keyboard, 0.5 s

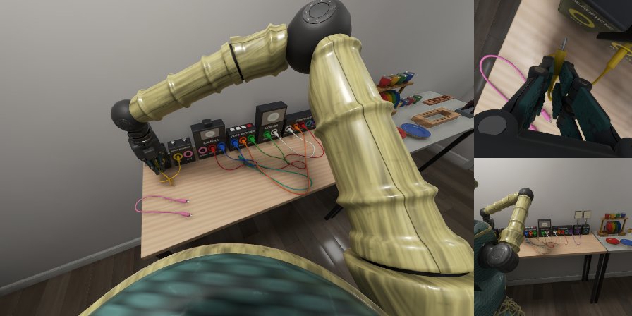R -309 464 406, -5 100 6, 80 0 59, 11. Base. Head 5 46. Camera 1414, 0 72 70, 100 0 0

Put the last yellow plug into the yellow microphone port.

> a11 f32 w14 e13 x11
